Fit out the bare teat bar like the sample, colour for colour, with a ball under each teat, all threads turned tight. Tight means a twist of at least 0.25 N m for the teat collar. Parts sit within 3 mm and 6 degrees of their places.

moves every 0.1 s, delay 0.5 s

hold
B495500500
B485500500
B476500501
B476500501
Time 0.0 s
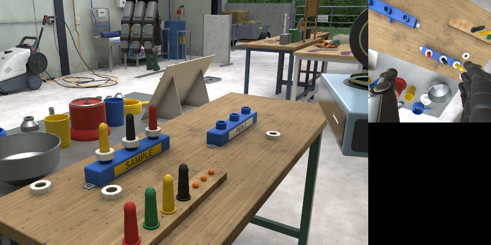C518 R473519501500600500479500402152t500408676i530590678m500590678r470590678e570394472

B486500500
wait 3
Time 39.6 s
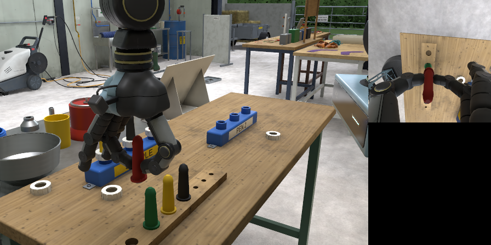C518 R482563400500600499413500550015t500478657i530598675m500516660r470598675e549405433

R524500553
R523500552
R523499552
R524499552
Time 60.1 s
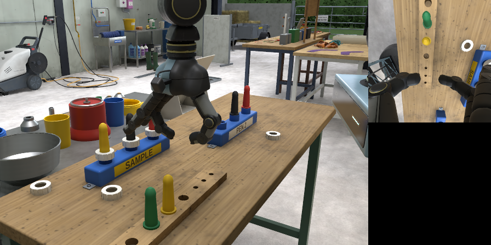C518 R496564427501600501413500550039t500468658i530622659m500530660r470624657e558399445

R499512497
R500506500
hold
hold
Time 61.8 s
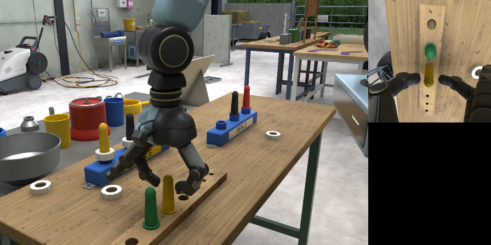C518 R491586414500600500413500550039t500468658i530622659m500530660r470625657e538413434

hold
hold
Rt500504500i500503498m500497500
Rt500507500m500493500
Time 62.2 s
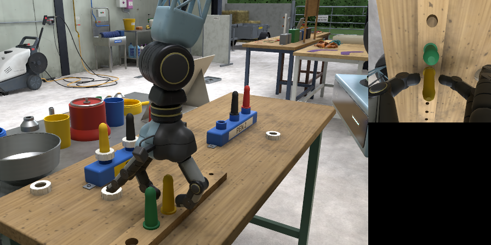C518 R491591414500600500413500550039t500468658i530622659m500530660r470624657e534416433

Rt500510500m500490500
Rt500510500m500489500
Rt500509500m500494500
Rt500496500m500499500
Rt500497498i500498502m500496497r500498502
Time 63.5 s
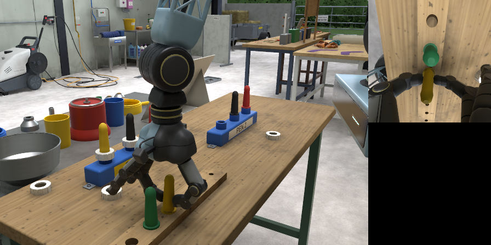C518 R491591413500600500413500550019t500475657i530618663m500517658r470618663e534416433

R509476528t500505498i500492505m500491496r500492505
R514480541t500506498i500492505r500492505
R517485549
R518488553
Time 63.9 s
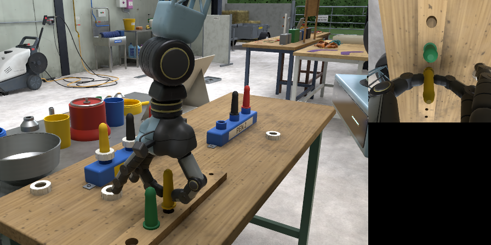C518 R491586414500600500413500550016t500477657i530608669m500517659r470608669e538413434

R519491556e520490535
R520491556500501499500
R519491556
R519491556
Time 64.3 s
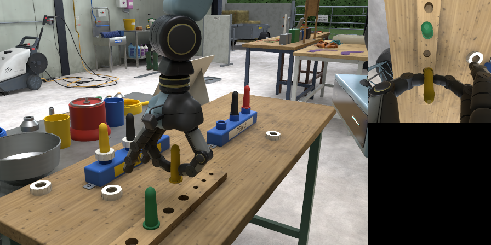C518 R496578429499600500413500550015t500478657i530599675m500516659r470599675e547406445

R519491556
R520491555
R519491555501501500500
R518491555
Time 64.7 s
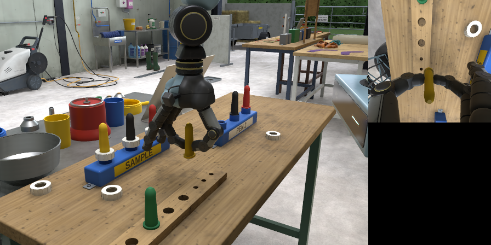C518 R503574452500600499414500550015t500478657i530598676m500516659r470598676e555402459

R519491556
R519490556
R519490556
R519491555
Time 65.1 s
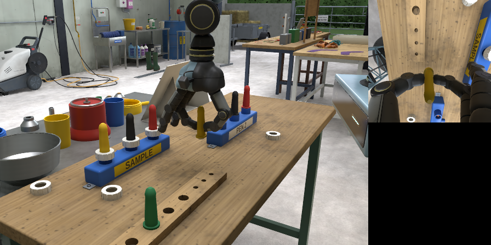C518 R511570475500600499414500551015t500478657i530598676m500516659r470598676e565399469

R519493554
R517495551500501500500e514503522
R516500545e510505522
R512507536e504507520
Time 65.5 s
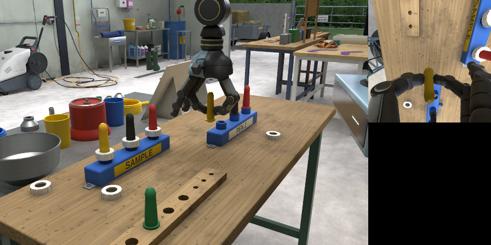C518 R518566498500600500414500551015t500478657i530598676m500516659r470598676e573398478

R508514524t500505499i500501499m500490496r500501499e496509518
R504517513e492509515
R502515505e491507510
R501510500t500505498i500498500r500498500e493505505
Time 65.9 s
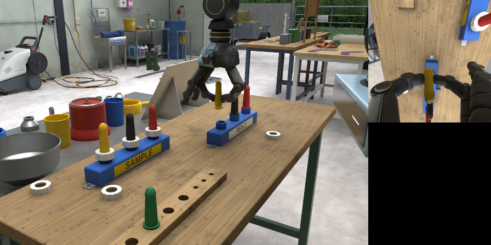C518 R524565519500600499414500552015t500478657i530598676m500516659r470598676e579399487

R500504499501500500500e497502501
Ri500497501m500491495r500497501
hold
hold
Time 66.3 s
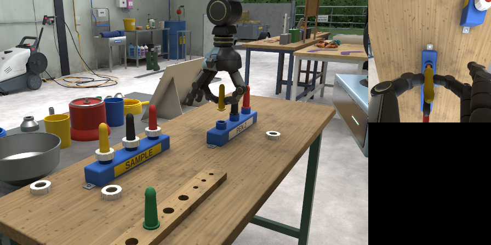C518 R527571526500600499415500552014t500478657i530598675m500516660r470598675e577403494

hold
R500507501
R500514501
R500517501
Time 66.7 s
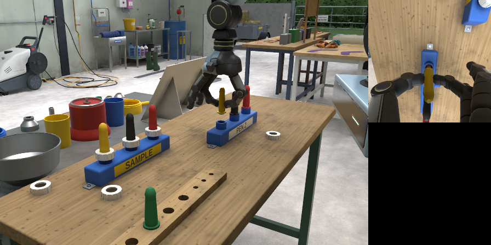C518 R527572526500600500414500552014t500478657i530595676m500516660r470595676e576403494

R500513500
R500509499
R500507500
R500505500
R500504500
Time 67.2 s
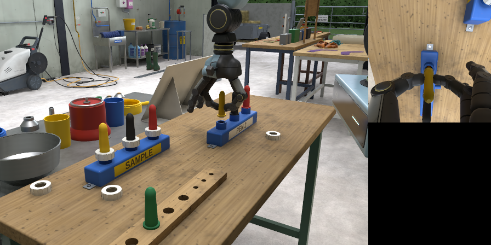C518 R527576526500600500415500552014t500478657i530595676m500516660r470595676e574406497

hold
hold
hold
Rt500502502m500494499
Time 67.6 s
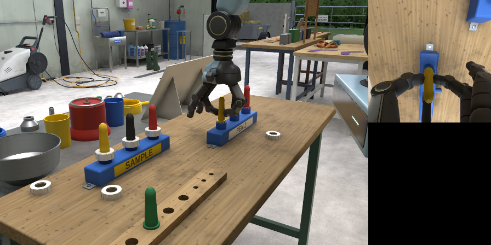C518 R527579526500600500414500552014t500478657i530595676m500516660r470595676e571407498

Rt500488514i500498501m500511513r500498501
Rt500461522i500497501m500540522r500497501
Rt500442518i500496502m500560520r500496502
Rt500442506m500558507
Rt500461498m500538497
Rt500480496m500520495
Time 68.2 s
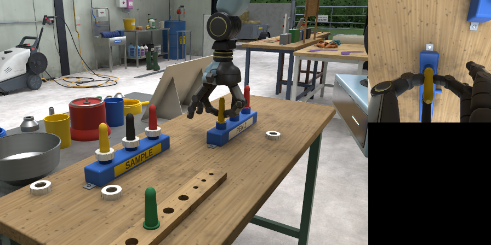C518 R527580526500600500414500552015t500478658i530595676m500516660r470595676e571407498

Rt500493498
Rt500497499
R500497500t500502499i500496500m500497499r500496500
R500492500t500506500i500493500m500493500r500493500
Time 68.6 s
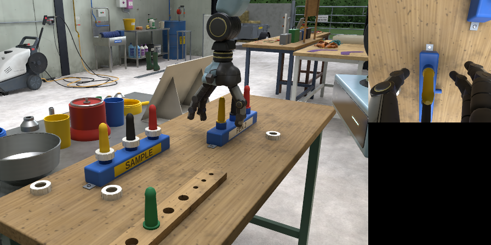C518 R527580526500600500414500552134t500420679i530591678m500577682r470591678e571408499

R500485500t500509500i500490500m500490500r500490500
R500477500t500510500i500490500m500490500r500490500
R498471498t500509500i500490500m500490500r500490500
R496467495t500508499i500490499m500490499r500490499
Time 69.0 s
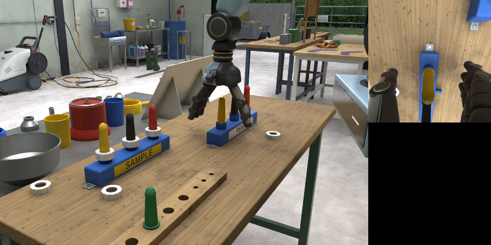C518 R527580526500600500414500552152t500408676i530591678m500590678r470591678e571408498

R490469487500498500500t500506499i500490499m500489499r500490499
R480474476500494500500t500506499i500489500m500489500r500489500
R472482466500488499500t500507499i500489500m500489500r500489500
R466488459500481499500t500508499i500489500m500489500r500489500
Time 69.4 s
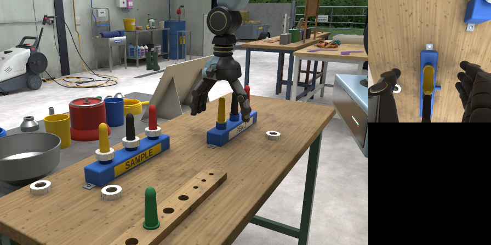C518 R527573526500600500414500552135t500419677i530578679m500578679r470578679e576403493

R465492457499477500500t500509500i500489500m500489500r500489500
R464493456499474500500t500509500i500489500m500489500r500489500
R464494457499474500500t500510500i500488500m500488500r500488500e489502496
R463494456500474500500t500510500i500488500m500489500r500488500e488503497
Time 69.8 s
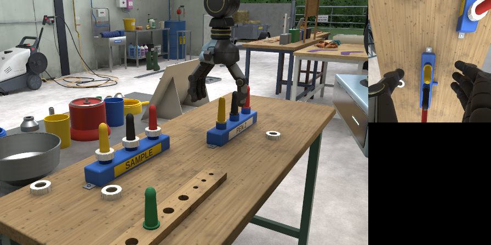C518 R521561519500600500412499547115t500427676i530565678m500564678r470565678e579398484

R464494456500474501500t500511500i500495500m500495500r500495500e486504497
R464493456499474501500t500510500i500495500m500496500r500495500
R465494456499474500500t500510500
R464494457499474500500t500505500i500499500m500499500r500499500
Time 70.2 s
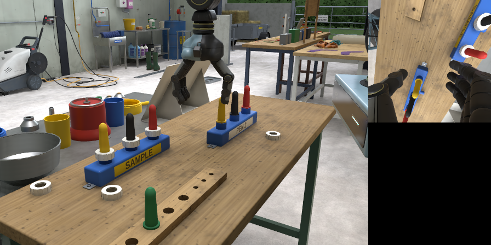C518 R507558501501600500401501516092t500436676i530552678m500551678r470552678e575398480

R464494457500474501500i500498500m500497500r500498500
R464493456500474501500t500501500i500499500m500499500r500499500
R465493456500474500500t500504500
R464494456499474500500t500505500
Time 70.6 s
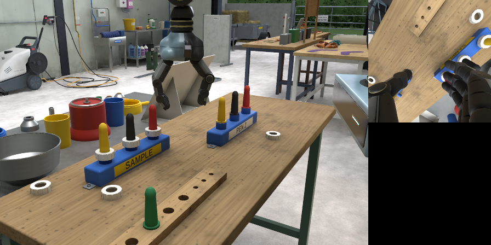C518 R493555483500600500402500479073t500447676i530543678m500543678r470543678e569400478

R464495457499475500500t500501500
R465495457499477501500t500504500i500498500m500498500r500498500
R467498460500482501500t500501500i500500501m500500501r500500501e474516498
R471504464500489501500t500502500i500499500m500499500r500499500
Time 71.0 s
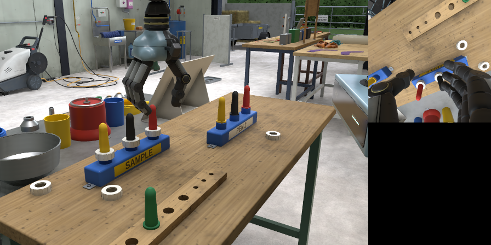C518 R479552464500600501417501444067t500451676i530542678m500541678r470542678e560403476

R478514473500494500500i500501500m500501500r500501500
R486524483
R494534492
R498542498
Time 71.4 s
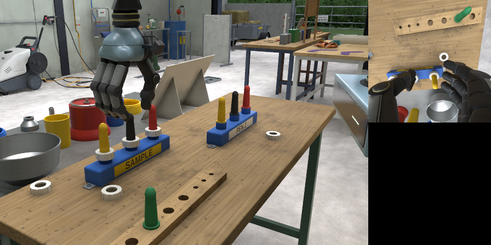C518 R465550446500600500441500420063t500455676i530541678m500541678r470541678e549410475

R500546500
R501543500499500501500
R501537500
R501530501
